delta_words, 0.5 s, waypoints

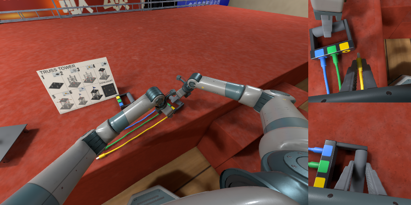R 157 622 621, -29 90 31, 72 0 69, 33. L 100 593 453, 37 89 26, 59 0 -81, 13. Base. Camera 642, 0 72 69, 100 0 0

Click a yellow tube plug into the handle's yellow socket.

R right 0 tipaway 0 close 10 L left 15 down 23 away 30 ccw 7 close 13 B500500500
